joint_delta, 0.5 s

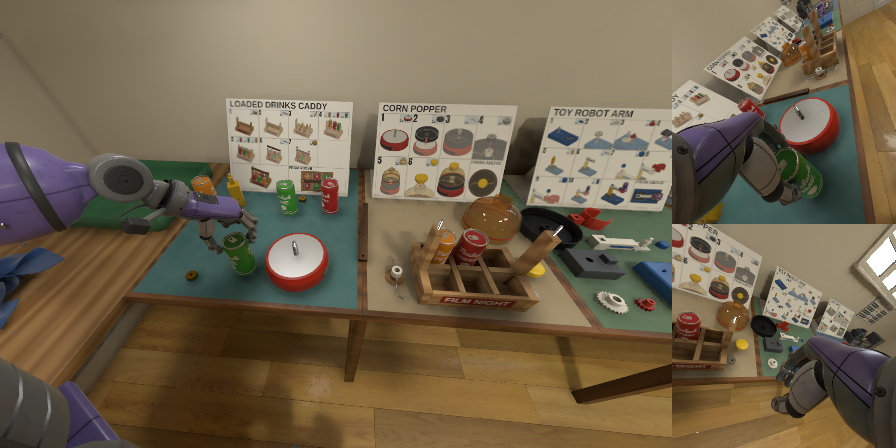R joints 147 84 -96 129 -105 83 -125, 448 -319 266, 0 0 -100, 98 -17 0, 22, tips 15 28 125, 23 65 125, 6 65 125, -10 40 66. L joints 112 111 -96 123 100 -41 -25, 356 399 103, 0 0 -100, -87 49 0, 52, tips 15 -12 125, 24 -80 126, 6 -79 126, -10 -40 66. Torso joints 376. Base. Head 29 44. Camera 175 40 479, 63 35 -69, 49 -87 0

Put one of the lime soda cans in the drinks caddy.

Rt500500500i500501501m500500500r500500500 L500500500500500500500481t500490499i500507500m500507499r500500499 B500500500
